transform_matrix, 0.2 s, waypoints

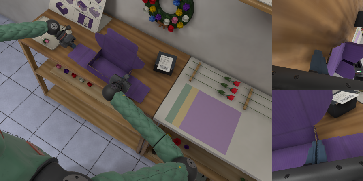R 777 -54 879, 89 3 -45, -4 -99 -14, 2. L 810 305 839, 12 -73 -67, -3 -68 73, 0. Base. Camera 83 -366 1987, 49 17 -85, 47 -88 10
right matrix: 0.449 -0.043 0.893 0.777 -0.148 -0.989 0.026 -0.054 0.881 -0.144 -0.450 0.879; gripper: 0.002
left matrix: 0.993 -0.031 0.115 0.810 0.064 -0.678 -0.732 0.305 0.101 0.734 -0.672 0.839; gripper: 0.000
base: 0.000 0.000 0.000

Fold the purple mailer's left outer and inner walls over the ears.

right matrix: 0.452 -0.044 0.891 0.777 -0.103 -0.995 0.004 -0.049 0.886 -0.094 -0.454 0.871; gripper: 0.000
left matrix: 0.978 -0.028 0.207 0.808 0.132 -0.686 -0.715 0.287 0.162 0.727 -0.667 0.879
